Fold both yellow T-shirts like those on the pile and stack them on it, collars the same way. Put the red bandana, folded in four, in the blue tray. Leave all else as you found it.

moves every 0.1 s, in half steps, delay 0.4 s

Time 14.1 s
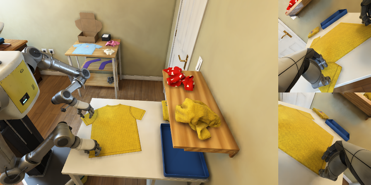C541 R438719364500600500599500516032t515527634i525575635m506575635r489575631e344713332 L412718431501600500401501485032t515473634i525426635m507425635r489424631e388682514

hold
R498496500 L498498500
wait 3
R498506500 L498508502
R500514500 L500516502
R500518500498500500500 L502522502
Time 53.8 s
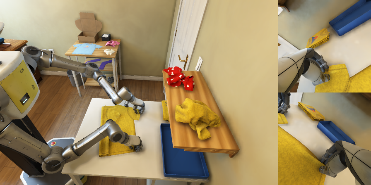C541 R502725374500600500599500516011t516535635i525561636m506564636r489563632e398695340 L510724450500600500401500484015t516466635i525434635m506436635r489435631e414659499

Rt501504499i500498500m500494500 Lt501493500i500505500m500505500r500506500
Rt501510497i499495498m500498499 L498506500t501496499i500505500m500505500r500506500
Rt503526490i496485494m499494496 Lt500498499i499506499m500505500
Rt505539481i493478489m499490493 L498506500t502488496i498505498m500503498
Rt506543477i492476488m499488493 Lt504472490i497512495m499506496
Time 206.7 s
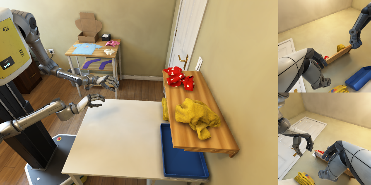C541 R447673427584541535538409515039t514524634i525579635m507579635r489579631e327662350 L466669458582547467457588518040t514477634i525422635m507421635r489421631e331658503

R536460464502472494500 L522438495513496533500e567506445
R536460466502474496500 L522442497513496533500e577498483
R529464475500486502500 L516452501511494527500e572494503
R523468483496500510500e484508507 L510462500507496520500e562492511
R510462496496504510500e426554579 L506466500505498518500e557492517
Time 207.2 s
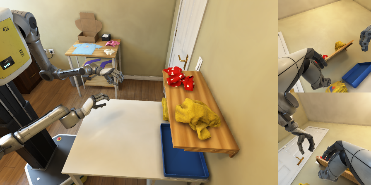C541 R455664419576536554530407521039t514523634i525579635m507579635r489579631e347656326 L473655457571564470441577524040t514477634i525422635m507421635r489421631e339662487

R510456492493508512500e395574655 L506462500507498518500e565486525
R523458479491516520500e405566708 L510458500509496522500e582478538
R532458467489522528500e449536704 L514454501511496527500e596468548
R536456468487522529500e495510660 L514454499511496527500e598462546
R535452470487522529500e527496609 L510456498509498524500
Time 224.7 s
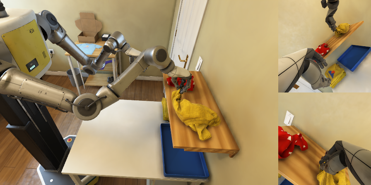C541 R558614393517598501598483502000t517542634i526554636m505553636r489551631e454606352 L508628457525597492408526528040t514477634i525421635m507421635r489421631e417647494

R484452493499500482500t505540478
R482448493499498482500t505540478
R480444493501498480500t505540478e497502480
R476444493501500480500t505540478e497502480
R474442493501500478500t505540478
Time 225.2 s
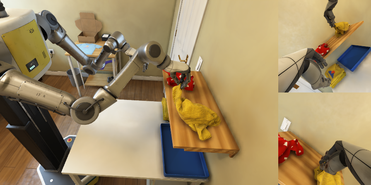C541 R557605392529596501596471501000t517542634i526554636m505553636r489551631e453608349 L508628457525597492408526528040t514477634i525421635m507421635r489421631e417647494

R474440493501500476500t505540478
R474438495501500476500t505540478
R472438495501498476500t505540478
R470436495501494476500t505540478
R466436492501492476500t505540478
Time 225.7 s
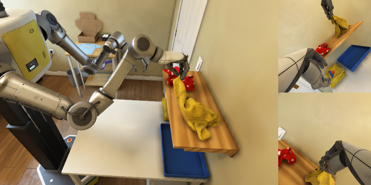C541 R552590391547588501588453502000t517542634i526554636m505553636r489551631e451610344 L508628457525597492408526528040t514477634i525421635m507421635r489421631e417647494

R464436492503492478500t505540478
R460436494503492478500t505540478e495500478
R458436496503492476500t505540478e495500476
R456440498501492476500t505540478
R456444498503492476500t505540478
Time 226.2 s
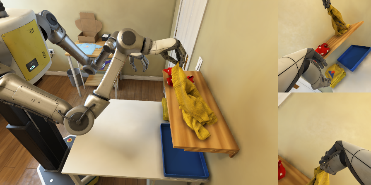C541 R546573389565576504576435504000t517542634i526554636m505553636r489551631e450612340 L508628457525597492408526528040t514477634i525421635m507421635r489421631e417647494

R456448500503492478500t505540478
R456454502503492480500t505540478
R456458504503490480500t505540478
R454462504503488482500t505540478
R454466504503488484500t505540478
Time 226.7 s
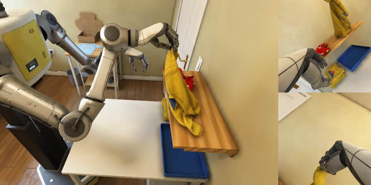C541 R536557389579561510560420508000t517542634i526554636m505553636r489551631e448612334 L508628457525597492408526528040t514477634i525421635m507421635r489421631e417647494

R454468504505488486500t505540478
R454474504505488488500t505540478
R456478506502490490500t505540478
R460480504502492490500t505540478
R464482504502492490500t505540478
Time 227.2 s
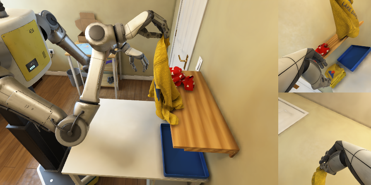C541 R527547390586548518546412510000t517543634i526554636m505553636r489551631e446615331 L508628457525597492408526528040t514477634i525421635m507421635r489421631e417647494

R468484505502492492500t505540478e493504488
R472488503502494492500t505540478
R478492501t505540478
R488496501500498498500t505540478
Rt505540478
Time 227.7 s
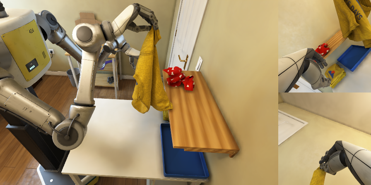C541 R516541392588538527536407511000t517543634i526554636m505553636r489551631e443617330 L508628457525597492408526528040t514477634i525421635m507421635r489421631e417647494

Rt505540478
Rt505540478
Rt505540478
Rt505540478
Rt505540478
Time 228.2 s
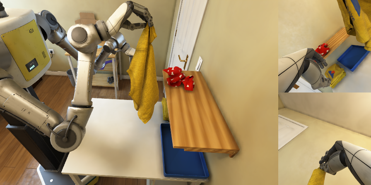C541 R511538393589534531532406511000t517543634i526554636m505553636r489551631e442618328 L508628457525597492408526528040t514477634i525421635m507421635r489421631e417647494

Rt505540478
Rt505540478
Rt505540478
Rt505540478
Rt505540478
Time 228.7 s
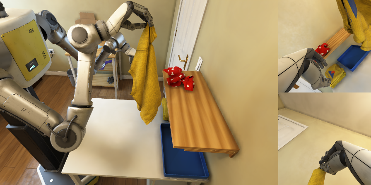C541 R512538393589534531532406512000t517543634i526554636m505553636r489551631e442618328 L508628457525597492408526528040t514477634i525421635m507421635r489421631e417647494

Rt505540478
Rt505540478
Rt505540478
Rt505540478
Rt505540478
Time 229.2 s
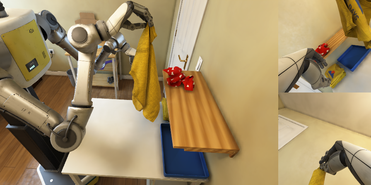C541 R512538393589534531532406512000t517543634i526554636m505553636r489551631e442618328 L508628457525597492408526528040t514477634i525421635m507421635r489421631e417647494

Rt505540478
Rt505540478
Rt505540478
Rt505540478
Rt505540478
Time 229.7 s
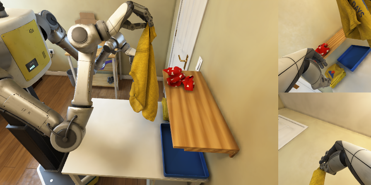C541 R512538393589534531532406512000t517543634i526554636m505553636r489551631e442618328 L508628457525597492408526528040t514477634i525421635m507421635r489421631e417647494

Rt505540478
Rt505540478
Rt505540478
Rt505540478
Rt505540478
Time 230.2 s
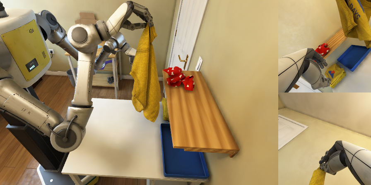C541 R512538393589534531532406512000t517543634i526554636m505553636r489551631e442618328 L508628457525597492408526528040t514477634i525421635m507421635r489421631e417647494

Rt505540478
Rt505540478
Rt505540478
Rt505540478
Rt505540478
